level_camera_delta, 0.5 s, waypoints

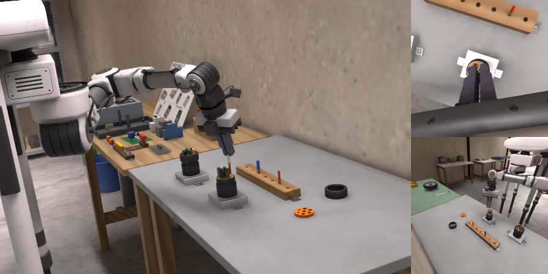R 17 401 1369, 20 94 27, 81 0 -59, 4. Base. Camera 1408, -3 25 97, 99 11 0

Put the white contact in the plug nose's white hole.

R501505500500500500496 B500500500
